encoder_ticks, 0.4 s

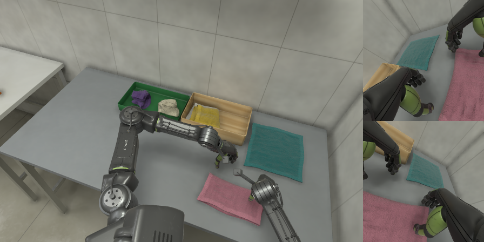R joints 95 9 -94 84 67 -65 62, 533 97 72, -5 6 -100, 93 37 -2, 57, tips 15 11 124, 21 83 125, 4 83 126, -13 83 122, -28 85 109. L joints 101 64 -100 111 71 -62 52, 505 265 70, -5 -6 -100, -100 5 4, 57, tips 15 -11 124, 21 -83 125, 4 -83 125, -12 -83 122, -28 -86 109. Torso joints 292. Base. Camera 41 -132 972, 34 58 -74, 88 -48 3
3133,2146,984,3006,2807,1308,2758,57,15,11,124,21,83,125,4,83,126,-13,83,122,-28,85,109,3202,2777,909,3316,2854,1341,2634,57,15,-11,124,21,-83,125,4,-83,125,-12,-83,122,-28,-86,109,292,0,0,2048

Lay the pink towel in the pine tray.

3141,2148,980,3102,2749,1225,2960,57,15,11,125,21,83,125,4,83,126,-13,84,122,-28,86,109,3176,2772,933,3263,2982,1422,2390,57,15,-11,124,21,-83,125,4,-82,125,-12,-83,122,-28,-86,109,292,0,0,2048
